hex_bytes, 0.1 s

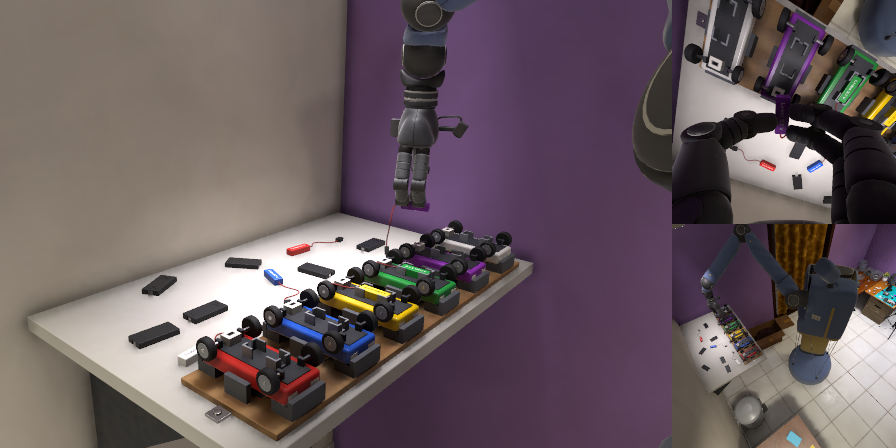R 152 287 1027, 0 100 0, -28 0 -96, 10, tips 0 -19 159, 15 14 160, -15 13 161. Base. Camera 1231, 1 31 95, 100 -3 0

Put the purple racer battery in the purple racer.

800800800800800800FFF800800800800800800800800800800800800
